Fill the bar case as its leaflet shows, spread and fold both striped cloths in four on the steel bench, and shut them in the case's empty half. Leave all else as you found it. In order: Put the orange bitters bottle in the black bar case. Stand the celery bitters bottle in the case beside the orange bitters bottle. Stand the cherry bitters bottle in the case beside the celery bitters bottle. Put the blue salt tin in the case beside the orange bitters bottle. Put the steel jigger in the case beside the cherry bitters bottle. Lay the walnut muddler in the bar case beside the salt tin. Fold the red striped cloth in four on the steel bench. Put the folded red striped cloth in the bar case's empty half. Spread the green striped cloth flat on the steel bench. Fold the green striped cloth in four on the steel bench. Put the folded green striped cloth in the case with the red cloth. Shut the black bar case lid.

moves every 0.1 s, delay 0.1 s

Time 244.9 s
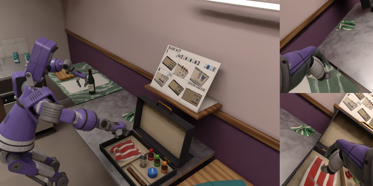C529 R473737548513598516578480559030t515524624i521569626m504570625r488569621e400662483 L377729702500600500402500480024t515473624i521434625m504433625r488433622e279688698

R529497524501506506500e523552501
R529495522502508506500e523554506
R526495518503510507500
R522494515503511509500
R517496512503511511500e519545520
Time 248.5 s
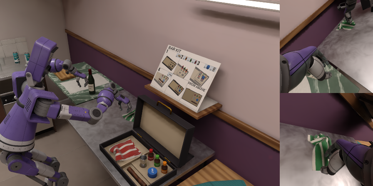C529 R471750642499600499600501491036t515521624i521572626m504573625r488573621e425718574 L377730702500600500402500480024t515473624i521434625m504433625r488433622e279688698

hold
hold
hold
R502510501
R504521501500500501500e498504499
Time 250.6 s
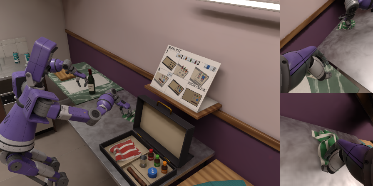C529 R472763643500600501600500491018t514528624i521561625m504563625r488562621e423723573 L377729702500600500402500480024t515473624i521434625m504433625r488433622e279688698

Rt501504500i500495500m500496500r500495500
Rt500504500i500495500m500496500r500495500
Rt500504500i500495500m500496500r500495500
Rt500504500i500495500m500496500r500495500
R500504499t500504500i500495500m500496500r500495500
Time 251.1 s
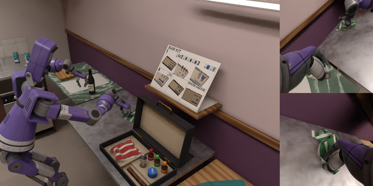C529 R473763643501600501600500491006t515534624i521553625m504556625r488554622e423723573 L377729702500600500402500480024t515473624i521434625m504433625r488433622e279688698

R500499499t500504500i500495499m500496500r500495500
R500491498t500504500i500495499m500496500r500495500
R500482499t500505500m500495500
R500476499499500500500t500507500m500495500
R500479500t500502500m500494500
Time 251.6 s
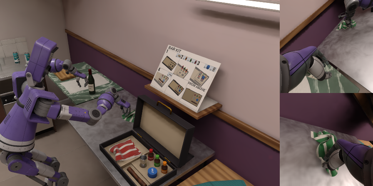C529 R472759642500600500600500491001t514535625i521550626m504552626r487547622e424721573 L377729702500600500402500480024t515473624i521434625m504433625r488433622e279688698

R500484500t501512496i499493497m500496497
R499493500t502522492i499488495m501493496
Rt503528489i498485493m501492495
R500500500
hold
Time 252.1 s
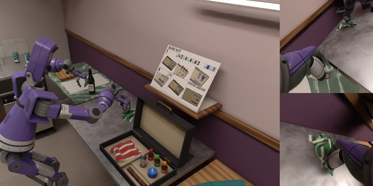C529 R472753642500600499600500491000t515536625i525549625m504552627r488547622e425719574 L377729702500600500402500480024t515473624i521434625m504433625r488433622e279688698

Ri494487494
Ri493489495
Ri495487494
hold
hold
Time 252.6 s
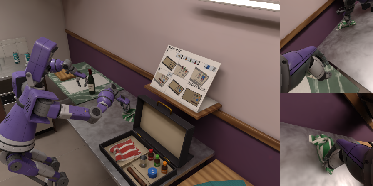C529 R472753642500600499600500491000t513539625i523548625m504551626r488547622e425719574 L377729702500600500402500480024t515473624i521434625m504433625r488433622e279688698

hold
Ri494489495
hold
hold
Ri496488494
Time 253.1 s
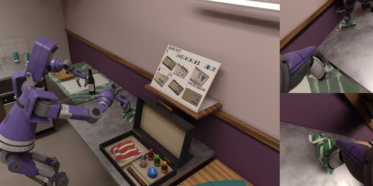C529 R472753642500600499600500491000t513539625i523548625m504550626r488547622e425719574 L377729702500600500402500480024t515473624i521434625m504433625r488433622e279688698

hold
Ri497487494
hold
hold
hold
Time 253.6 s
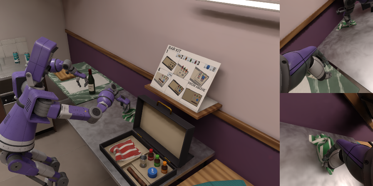C529 R472753642500600499600500491000t513539625i524548625m504551626r488547622e425719574 L377729702500600500402500480024t515473624i521434625m504433625r488433622e279688698

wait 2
R499489502500500498500 L503499498499497498500t500502500i500497500m500498500r500497500
R498477503500500495500 L506498495497494495500t500508500i500492500m500492500r500492500
R496462505499500492500 L509497491494491493500t500510500i500489500m500489500r500489500
R495454506499500490500e505481506 L512496488492488491500m500492500
R494447507499500489500e506477507 L514495486492487490500
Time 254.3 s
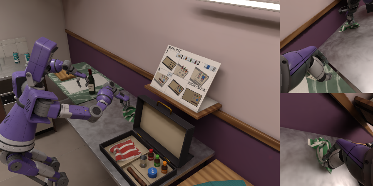C529 R472742644509600499599491491000t513539625i524548625m504551626r488547622e426714575 L380729699507600495405505470041t515481624i521425625m504425625r488424622e278689697

R495447506499500489500e505476508 L514495486492487489500
R495449507499499489500 L513495487492487489500
R495447509499499489500 L514495487492487489500
R496450510499500489500 L514496486492487490500
R497449511499500489500 L514496486492487490500
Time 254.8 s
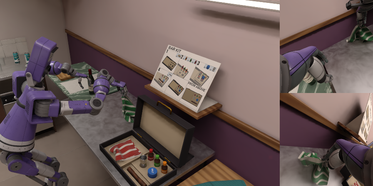C529 R470714648529596498595471492000t513539625i524548625m504551626r488547622e427701581 L388726692529595485417517447045t515483624i521422625m504423625r488422622e280691698

R498450511499499489500 L513496487492487490500
R498450512499499489500e496469514 L513496486492487490500
R498450514499500489500e494466513 L514496486492487490500
R499450514499500488500e491469516 L514496486492486489500
R499450515499499488500e489471516 L514497486492486489500
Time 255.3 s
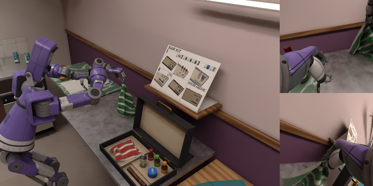C529 R469687654547588496588453493000t513539625i524548625m504551626r488547622e424685589 L396723685549585481436521426045t515483624i521422625m504423625r488422622e285695699

R499450515500499489500e487472516 L514497485492487490500
R500451515500499489500e486470514 L514496485492487490500
R500449515500499488500 L514496485492487489500
R500451514499499488500e482468512 L514497486492487490500
R499452515499499489500e478463512 L514496485492487490500
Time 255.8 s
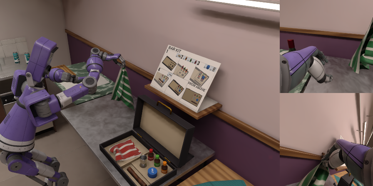C529 R470660662564577496576436495000t513539625i524547625m504551626r488547622e416669597 L404721677569571484460519411045t515483624i521422625m504423625r488422622e298703699

R499461512500499491500e480469509 L514496485492487490500e534516495
R499472508500500493500e484479506 L514497485492487490500e535517494
R500485504 L515497485492487490500e536518491
L516497484492486490500e539519488
L515497484492486489500e539518485
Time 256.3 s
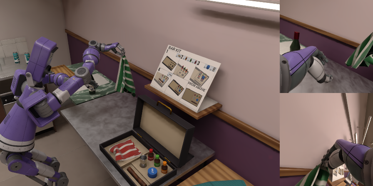C529 R470645666573568495568427496000t513539625i524547625m504551626r488547622e408659600 L412718670583555493485510402045t515483624i521422625m504423625r488422622e316712695

R501500500 L515497484493487490500
R500500500 L512497488494490492500
L509497491495492494500
L504499495
hold
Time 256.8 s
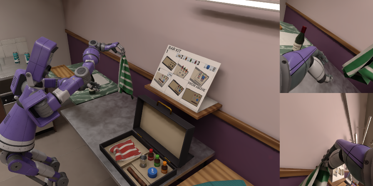C529 R470645666573568495568427496000t513539625i524547625m504551626r488547622e408659600 L419716664591542504505500400045t515483624i521422625m504423625r488422622e330718689

hold
hold
hold
hold
hold
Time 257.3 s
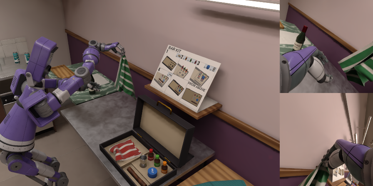C529 R470645666573568495568427496000t513539625i524547625m504551626r488547622e408659600 L419716664591542504505500400045t515483624i521422625m504423625r488422622e330718689

hold
hold
hold
hold
hold
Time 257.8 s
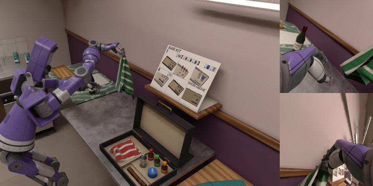C529 R470645666573568495568427496000t513539625i524547625m504551626r488547622e408659600 L419716664591542504505500400045t515483624i521422625m504423625r488422622e330718689

hold
hold
hold
hold
hold
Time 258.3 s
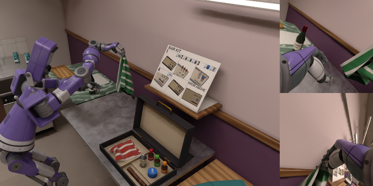C529 R470645666573568495568427496000t513539625i524547625m504551626r488547622e408659600 L419716664591542504505500400045t515483624i521422625m504423625r488422622e330718689

hold
hold
hold
hold
hold
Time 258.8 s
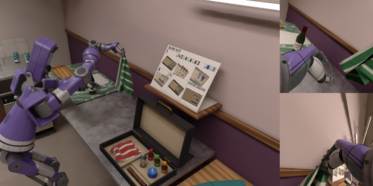C529 R470645666573568495568427496000t513539625i524547625m504551626r488547622e408659600 L419716664591542504505500400045t515483624i521422625m504423625r488422622e330718689

hold
hold
hold
hold
hold
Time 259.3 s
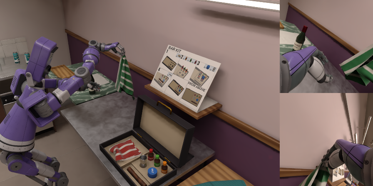C529 R470645666573568495568427496000t513539625i524547625m504551626r488547622e408659600 L419716664591542504505500400045t515483624i521422625m504423625r488422622e330718689

hold
hold
hold
hold
hold
